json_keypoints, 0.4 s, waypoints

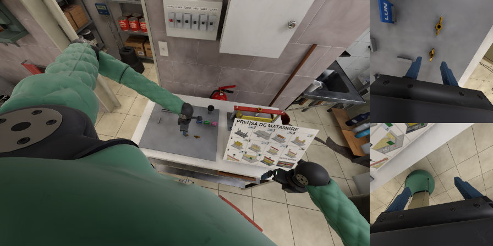R 411 -304 162, 0 0 -100, 0 -100 0, 110. L 502 239 83, 0 0 -100, -95 -30 1, 48. Base. Head 29 57. Camera 121 33 856, 47 26 -84, 48 -88 0
{"right": {"points": [411.7, -303.9, 281.8, 411.4, -239.0, 161.8, 411.3, -369.0, 161.9]}, "left": {"points": [502.2, 239.2, 203.0, 469.3, 228.5, 83.2, 534.0, 249.0, 82.8]}, "base": [0.0, 0.0, 0.000], "head": [0.499, 1.001]}

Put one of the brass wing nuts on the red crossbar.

{"right": {"points": [411.7, -304.1, 281.7, 411.5, -239.2, 161.7, 411.5, -369.2, 161.8]}, "left": {"points": [499.8, 237.0, 199.5, 467.5, 227.1, 79.5, 532.3, 247.1, 79.5]}}
